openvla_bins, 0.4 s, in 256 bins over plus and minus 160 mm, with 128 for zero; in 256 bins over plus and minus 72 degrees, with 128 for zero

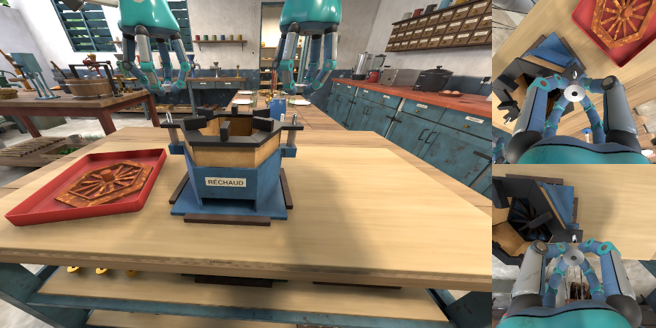R 91 -132 284, 0 85 52, 72 36 -60, 21, tips 0 -18 121, 17 0 121, 0 17 121, -17 0 121. L -149 -138 298, -1 85 52, -100 4 -7, 22, tips 0 19 121, 18 0 121, 0 -16 120, -18 0 121. Base. Head 6 32. Camera 271, 0 -85 -52

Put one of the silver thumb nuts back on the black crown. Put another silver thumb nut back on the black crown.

129 138 134 128 128 128 14 128 128 128 128 128 128 128 128 128 128 128 128 128 137 133 128 128 128 15 128 128 128 128 128 128 128 128 128 128 128 128 128 128 128 128 128
